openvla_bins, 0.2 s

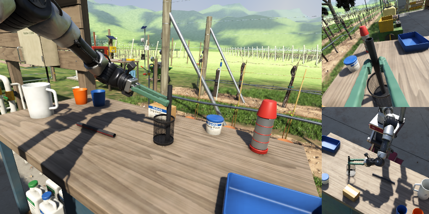R 18 -21 628, 89 43 -16, -31 31 -90, 16. Camera 345, 3 -95 -32

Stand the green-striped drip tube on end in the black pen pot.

128 128 128 128 129 128 83
